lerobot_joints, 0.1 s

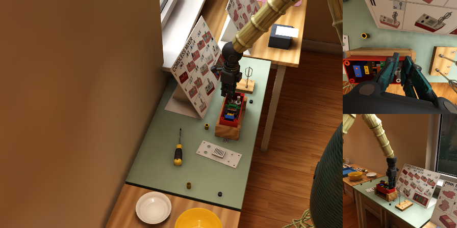R joints 149 23 -1 119 -37 -33 27, 630 -352 124, 1 0 -100, -13 -99 0, 16. Torso joints 625. Base. Camera 286 888 1393, 31 -60 -74, -91 -42 -4
{"j1.pos": 148.6, "j2.pos": 22.7, "j3.pos": -0.7, "j4.pos": 118.8, "j5.pos": -37.1, "j6.pos": -32.6, "j7.pos": 26.7, "grip.pos": 14, "t1.pos": 625.3, "forward.pos": 0.0, "left.pos": 0.0, "turn_left.pos": 0.0}

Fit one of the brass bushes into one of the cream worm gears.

{"j1.pos": 149.9, "j2.pos": 22.7, "j3.pos": 0.2, "j4.pos": 117.8, "j5.pos": -35.9, "j6.pos": -35.1, "j7.pos": 26.3, "grip.pos": 14, "t1.pos": 625.4, "forward.pos": 0.1, "left.pos": 0.0, "turn_left.pos": 0.0}
